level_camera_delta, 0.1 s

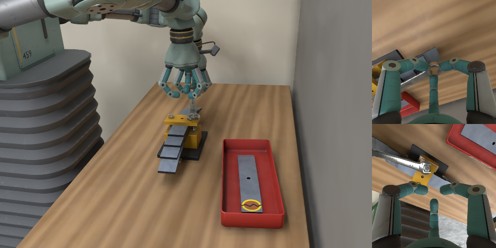R -19 356 905, 0 100 0, -21 0 -98, 27, tips 0 -22 132, 19 11 132, -18 11 132. L 7 425 1116, -1 100 8, 10 -8 99, 22, tips 0 21 132, 18 -9 131, -13 -8 129. Base. Camera 1368, -2 44 90, 100 4 0

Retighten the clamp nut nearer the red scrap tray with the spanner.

R501500500t500500500i500500500m500500500 L508500500500502499485t500495497i485505490m506502497 B500500500
